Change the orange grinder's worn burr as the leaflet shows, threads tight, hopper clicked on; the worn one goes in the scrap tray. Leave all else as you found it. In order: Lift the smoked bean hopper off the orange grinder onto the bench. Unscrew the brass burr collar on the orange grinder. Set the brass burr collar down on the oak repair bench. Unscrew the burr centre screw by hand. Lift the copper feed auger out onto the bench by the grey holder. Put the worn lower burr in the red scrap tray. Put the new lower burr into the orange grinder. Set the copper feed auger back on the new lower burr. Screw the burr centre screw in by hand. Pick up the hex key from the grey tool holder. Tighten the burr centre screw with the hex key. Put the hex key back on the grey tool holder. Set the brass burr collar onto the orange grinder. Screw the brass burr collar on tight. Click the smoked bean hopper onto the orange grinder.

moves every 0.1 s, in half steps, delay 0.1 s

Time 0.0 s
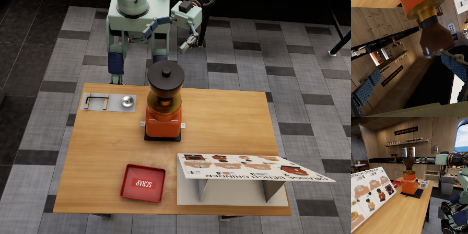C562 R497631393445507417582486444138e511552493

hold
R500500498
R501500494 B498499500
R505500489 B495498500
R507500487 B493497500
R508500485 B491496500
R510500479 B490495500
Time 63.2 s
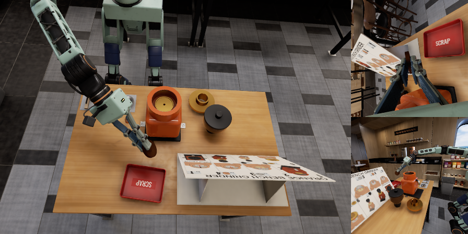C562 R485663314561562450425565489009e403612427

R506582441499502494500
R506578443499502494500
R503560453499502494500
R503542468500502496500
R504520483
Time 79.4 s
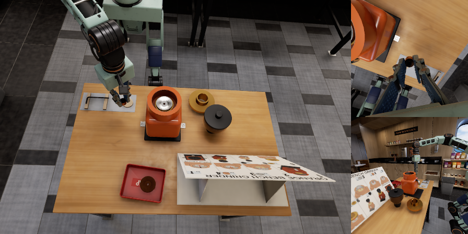C562 R464664359501600500423500437020e414584432

R538416498e540474496
R568436495e556484482
R590472492500500502500e565498471
R601500489e571510466
R601514489e569516466
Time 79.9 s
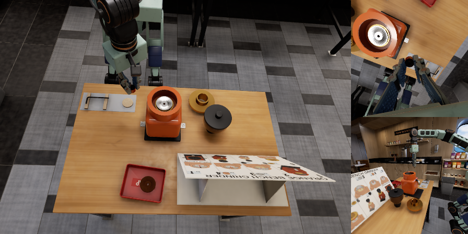C562 R477644358500600500423501437020e426578429

R602514491e567518471
R580512493e556516478
R556510496
R528504497
hold
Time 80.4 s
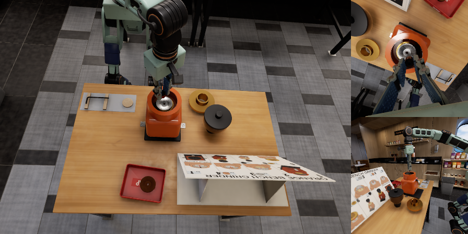C562 R500648356500600501423500437020e443583422

hold
hold
hold
R500518500500504500500
R500536500500508500500
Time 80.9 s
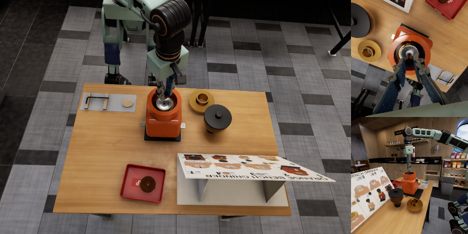C562 R501648356500600500422500437020e443583422

R500542500500508500500
R500534500500506500500
R500526500500504500500
R500520500
R500516500
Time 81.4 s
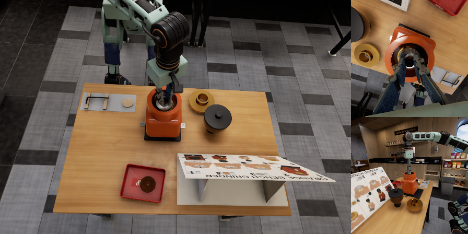C562 R501657356500600500419500441020e442585421

R500516500
hold
hold
R500502500500500500510
R500502500500500500507
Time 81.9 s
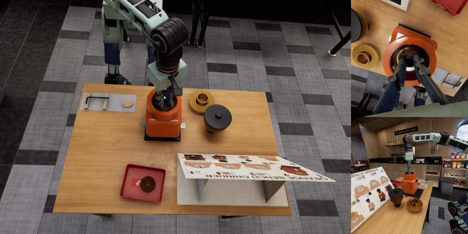C562 R501660356500600500419500442020e442586421

hold
hold
R500500502
R498492502e494502501
R496484504
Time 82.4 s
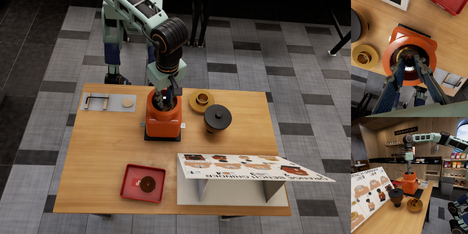C562 R501659356500600500419500442027e441586421

R493486509
R491492513
R493496509
hold
hold
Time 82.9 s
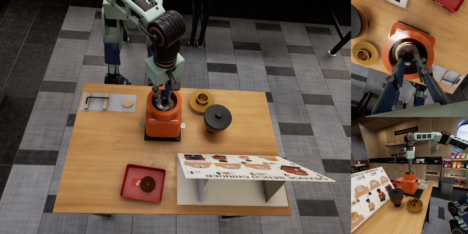C562 R499657358500600500419500442027e439584422

R502500500500500500486
hold
hold
hold
hold
hold
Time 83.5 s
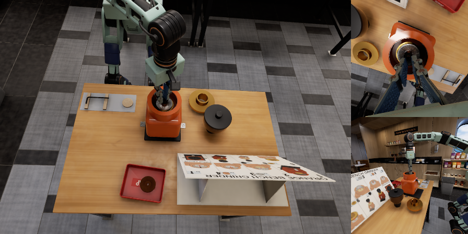C562 R499657358500600500419500442013e439584422

R493500495
R489500487
R501500476
R514502464
R524502477
R521500504
